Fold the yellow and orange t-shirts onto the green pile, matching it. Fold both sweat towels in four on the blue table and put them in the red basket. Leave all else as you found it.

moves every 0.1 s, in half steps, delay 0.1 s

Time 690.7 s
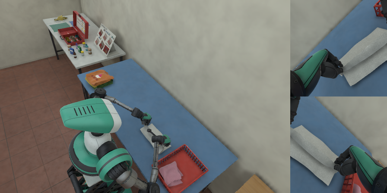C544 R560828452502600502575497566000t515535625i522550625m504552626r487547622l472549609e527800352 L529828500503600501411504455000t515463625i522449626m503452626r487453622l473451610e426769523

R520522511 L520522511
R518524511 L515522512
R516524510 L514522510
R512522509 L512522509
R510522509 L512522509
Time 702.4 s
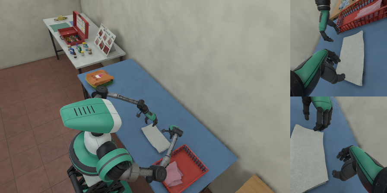C544 R575824471500600501502499600044t515517624i521576625m504576625r487577622l472579610e538787374 L532823494501600500408501539044t515483625i521424625m504423625r487423622l473421609e429765523

R479498509500472500500 L488502468499528502500
R481500509500472500500 L491502471500528500500
R481500509499474502500 L493502473500526500500
R481500509499476502500 L494502476500524500500
R479500511500478500500 L500504475500520500500
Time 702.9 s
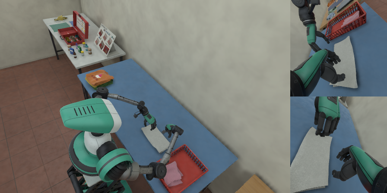C544 R570824473500600500478500597044t515517624i521576625m504576625r487577622l472579610e537785379 L530824486500600500420500560044t515483625i521424625m504423625r487423622l473421609e431766523

R478502513498480499500 L503506472499518502500
R478506513498482499500 L508506471499516502500
R477508515500482500500 L510506472500516500500
R477510515500484500500 L510510472500514500500
R480510513500484500500 L510510472500514500500e525502490
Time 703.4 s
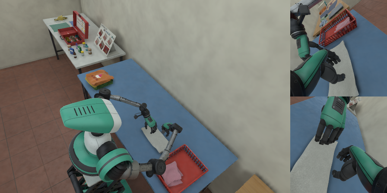C544 R564825477500600500461500592044t515517624i521576625m504576625r487577622l472579610e536784384 L531825479500600500430500572044t515483625i521424625m504423625r487423622l473421609e437768520

R480510513500484500500 L511510474500514500500
R482510512500484500500 L512508476500514500500
R482510512500486500500 L509512480500514500500
R487510511500486500500 L508510484500512500500
R487512511500490500500 L508512486500508500500
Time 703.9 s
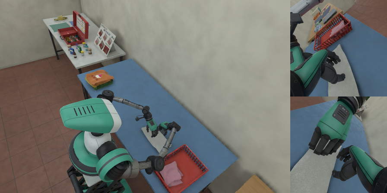C544 R560828480500600500449500586044t515517624i521576625m504576625r487577622l472579610e534783389 L534828473499600500440499580044t515483625i521424625m504423625r487423622l473421609e443770518

R489514510 L507512487500504500500
R488516507500496500500 L505516489500504500500
R490516506 L504518491
R492518506500496500500 L506518491500504500500
R492518506 L506518491
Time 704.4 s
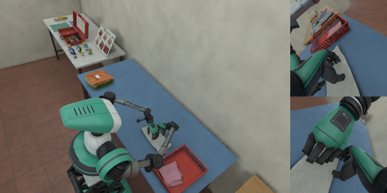C544 R557833482500600499444501583044t515517624i521576625m504576625r487577622l472579610e533784392 L536833470499600500443499582044t515483625i521424625m504423625r487423622l473421609e446772515

R495512505
hold
hold
hold
R501504498 L500506500
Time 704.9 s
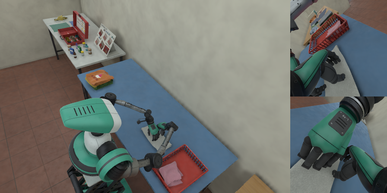C544 R556834483500600499444500583044t515517624i521576625m504576625r487577622l472579610e532784393 L536834470499600500444499583044t515483625i521424625m504423625r487423622l473421609e446773515

R500512500501500498500 L500514500
R500516500 L499518498502502499500
R500518500 L500518500
R501516498 L500518500
R500514500 L500516500
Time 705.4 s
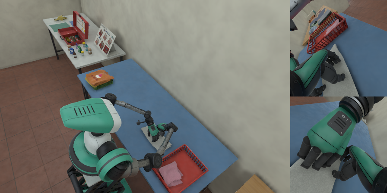C544 R556838483501600499444501583044t515517624i521576625m504576625r487577622l472579610e531785393 L536838470500600501445499583044t515483625i521424625m504423625r487423622l473421609e447775514

R500508500 L498510499
hold
L500500500
hold
R500500500
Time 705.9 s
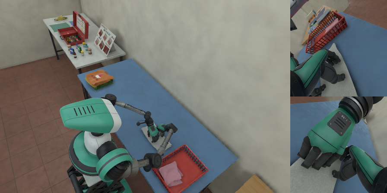C544 R556839483501600500444501583044t515517624i521576625m504576625r487577622l472579610e531785393 L536840470500600501445499583044t515483625i521424625m504423625r487423622l473421609e447775513

R500502500 L500502500
R500506500 L500506500
R498508499 L500508500
R498508499 L500508500
R500506500 L500508500
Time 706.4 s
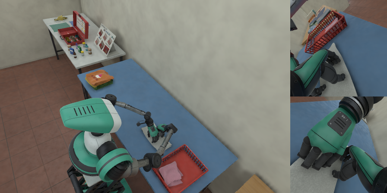C544 R556841483501600500444501583044t515517624i521576625m504576625r487577622l472579610e531786394 L537841470500600501444499583044t515483625i521424625m504423625r487423622l473421609e447776513

R500508500 L498508499
R500508500 L498508501m499500501
R500510500 L499508502
R500510500t500500501 L499508502
Lt500500499
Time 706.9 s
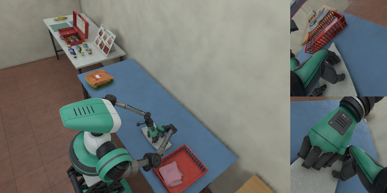C544 R556842483501600500444500583044t515517624i521576625m504575625r487577622l472579610e530786394 L536842469500600501444499583044t515483625i521424625m504424625r487423622l473421609e447776513

R502508501498500499500t500501501i500501501m500501501
Li501499500
Rt500501500 Lt500499500
Rm500502501
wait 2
R501510498i500502500
Rm500502501 L499510502499500502500
R501508498499500502500t500501499m500503501 L498510501496500501500t500499501
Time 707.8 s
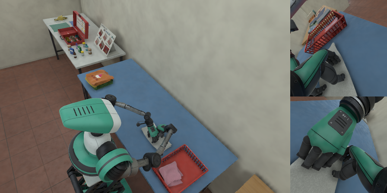C544 R556842483501600500444501583043t515517625i521576626m504576625r487577622l472579610e530785394 L537842470500600501444500583044t515483624i521424625m504424625r487423622l473421609e447776513

L497508503
R500510500499502502500i500502500 L497508503498498501500m500499500
R500508500
hold
L499510502
Rm500502500 Lt501501500
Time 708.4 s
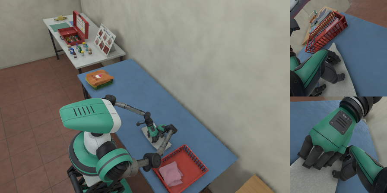C544 R556842483500600500445500583044t515517624i521576625m504576625r487577622l472579610e530786394 L536842470501600499444501583043t515482625i521424625m504423625r487423622l473421609e446777513

Lm500501500
Li500500501
Rt501501501
Rt500505500i500495500m500496500r500495500l500496500 Lt500495500i500505500m500505500r500505500l500504500
R500510500 Li500507499
Ri500495500m500496500r500495500l500496500 Li500507499m500505500r500505500l500504500
R502508499t500504500i500495500m500496500r500495500l500496500 Lt500495500i500505500m500504500r500505500l500504500
Ri500495500m500496500r500495500l500496500 L498508499t500495499i500504500m500504500r500505500l500504500
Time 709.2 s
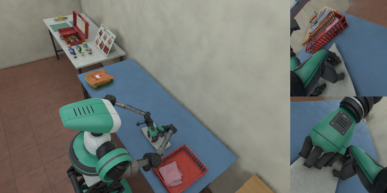C544 R556842483500600500444500583036t514521624i521572625m504572625r487570622l472574610e530786394 L536842470501600499444501583034t515479625i521430625m504430625r487430622l473426609e446777513

R503510497i500495500m500496501r500495500l500495500 Lt500494499i500505500m500504500r500505500l500504500
Rt500504500i500494500m500496501r500495500l500495500 Lt501494500i500505500m500504500r500505500l500505500
Rt500504500i500494500m500496500r500495500l501494500 Li500505500m500504500r500505500l500505500
Rt501505500i500494500m500495500r500495500l501494500 L498510501t501494500i500506500m500505500r500505500l500505500
R502510499t501505500i500493499m500495500r500495500l500494500 Lt501498499i500507499m500505500r500505500l500505500
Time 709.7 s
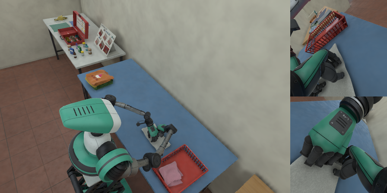C544 R556842483500600500444500583026t515524624i521565626m504565625r487562622l473565610e530786394 L536842470501600499444501583027t514476625i521434626m504435625r487438622l473434609e446777513

Rt500505500i500493499m500496500r500495500l500494500 Li500508499m500505500r500505500l500505500
Rt500506500i500494500m500496501r500495500l500494500 Li500503499m500505500r500506500l500505500
Rt500506500i500495500m500496501r500495500l500494500 Lm500505500r500506500l500506500
Rt500507500i500494500m500496501r500494500l500494500 Lt501498500m500506500r500506500l500506500
Rt500508499i500492499m500495500r500494500l500494500 Lm500506499r500506500l500506500
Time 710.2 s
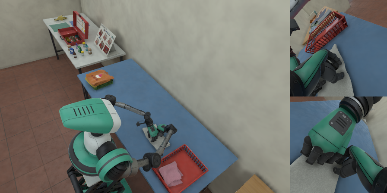C544 R556842483500600500444500583015t515528625i521558626m504558626r487554622l472555610e530786394 L536842470501600499444501583024t514477624i522437626m504440626r487446622l473443610e446777513

R503510497t500509499i500492499m500494500r500494500l500494499 Lm500507499r500506499l500506500
Rt500504499i500492498m500494499r500495500 Lt501489498i499505498m500503498r500498499l500499500
Ri500492498m500499499 Lt503474493i499513496m500507497
Rt501514496i499493497m500496498 Lt505461485i499519493m501510495r500497500l500497500
Rt503529490i498486494m500493497 L500508500t506463483i499519492m501511495l500500499
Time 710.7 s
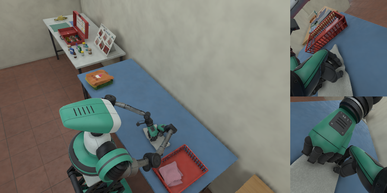C544 R556842483500600500444500583009t515530625i522552626m504555625r487547622l472549609e530786394 L536842470501600499444501583005t512464622i521444624m504446624r487446622l473444610e446777513

R505508497t505542481i497479490m501489495 Lt507469485i499517492m501510495r500503500l500502500
Rt506543478i497477489m501488494 L498510499i499518492m500511495l500503500
R502510499 Lt507470485i499518493m500512495r501504500l500503500
Rt505541478i497476488m500488494 Lt507469485i499519493m500513495r501504499
Rm500487494 Lt507468484i499519492r500505499l500502500
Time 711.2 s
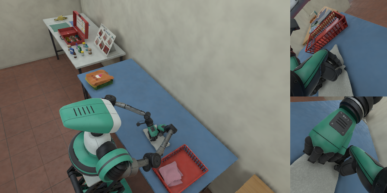C544 R556842483500600500445500583003t515535624i522552626m505554625r487547622l472549609e530786394 L537842470501600499444501583002t512463622i517446624m504446625r487447623l473447609e446777513

Lt508467484i503519492m501514495r500505499l500503500
Ri497475488 Lt507466483i501520491m501514494r500506499l500503500
R504508499t506541478 Lt506466483m500515494r502508496
Rt506542478m501487494 Lt506465482i499520490m498514493r502509496
R504510499
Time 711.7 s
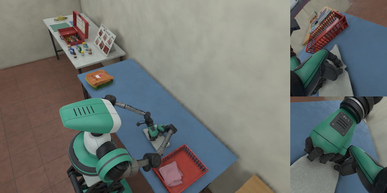C544 R556842483500600500444500583002t515535625i521551626m503553626r487547622l472549609e530786394 L537842470501600499444501583002t515464623i521447625m509448626r487450622l473451609e446777513

Li498520490r501507497
Ri497475487
R504508499t506543477 Lr502507497
hold
hold
R504510499
hold
hold
R504508499
hold
hold
R504510499
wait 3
R504508499
hold
hold
R504502499 L494504500
R506494500 L493498502
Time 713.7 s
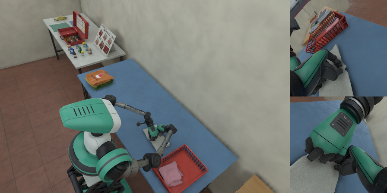C544 R556842483500600500444500583002t515535625i521552626m503552626r487547622l472549609e530786394 L537841470501600499444501583001t515464623i521447625m508448626r487450623l473451609e446777513

R506486500 L496490501
R506478500500500500500 L496482499
R504472499 L494476498501500502500
R504470501 L494472498m497514493
R504470501 L497472497
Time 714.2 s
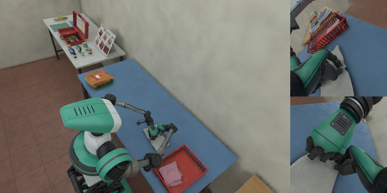C544 R556837483499600500444500583002t515536625i521553626m502552626r487547622l472549609e531785393 L536837470500600500444500583001t514464623i521447625m508448626r487450623l473451609e446775514

R504472499 L497476497499500502500t506464481i499521490
R504476499 L496480499t506463481i499522490m504513494
R506480500 L496482499
L497488497i499522489m504514493
R504494499 Lt506461480i499523489
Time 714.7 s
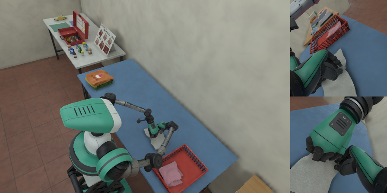C544 R556832483500600500444500583002t515536625i521553626m502552626r487547622l472549609e532784393 L536831470500600500444500583000t514464623i520447625m502450626r487451623l473451609e446773515

Lm504514493
Lm503515492
R504498499 L494500498i498524488
R504490499 L496492499t506460479
R502480499 L497482497
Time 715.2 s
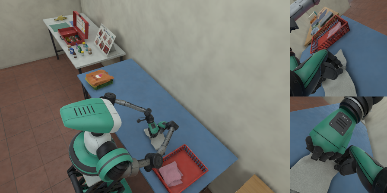C544 R556830483499600500444500583002t515536625i521553626m502552626r487547622l472549609e533784393 L536830470500600500444500583000t515464624i521448626m504450627r487451623l473451609e446773515

R505474497501500498500 L497476495
R505472497 L497474495
R505470497 L499472496
R503468497 L500472494
R505468495 L502470494
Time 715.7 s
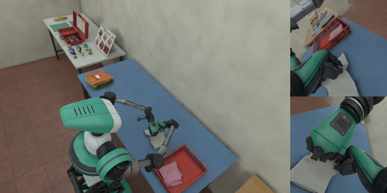C544 R556824482500600500444500583002t515536625i521553626m502552626r487547622l472549609e534782391 L537824469500600500444500583000t515464624i521447626m504450627r487451623l473451609e446770516

R506466493 L502468492e507480504
R506464491 L504464491
R507462489 L505464489
R509462488 L506464487
R512464487 L506464485
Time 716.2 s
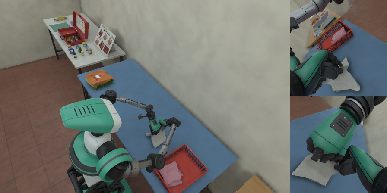C544 R558816480500600500444500583002t515536625i521553626m502552626r487547622l472549609e536780390 L538816468499600500444500583000t515464624i521447626m504450627r487451623l473451609e448766516

R512468485 L508468484
R512470485 L508472484
R513474483 L510476484
R515476483 L511478482
R515480481 L511482480
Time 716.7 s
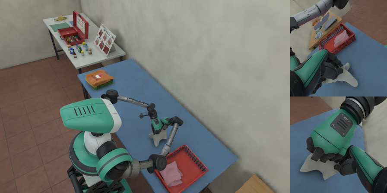C544 R561808476500600500444500583002t515536625i521553626m502552626r487547622l472549609e538779387 L541809463499600500444500583000t515464624i521447626m504450627r487451623l473451609e452764515

R515482481 L511484480
R515484481 L511486480
R513486481 L509488482
R509490488 L505492489
hold
